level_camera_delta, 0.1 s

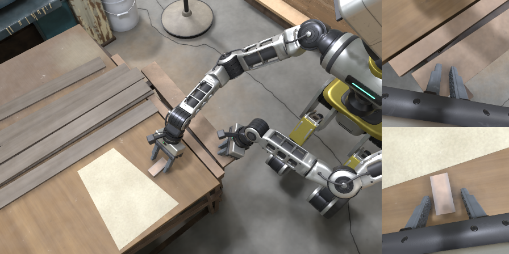R -172 1114 469, -40 83 -38, -69 0 72, 58. L 51 1118 518, -50 86 9, 18 0 98, 16. Camera 1133, -5 87 48, 100 5 0

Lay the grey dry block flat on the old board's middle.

R499500501500500500460 L500504500500500499501
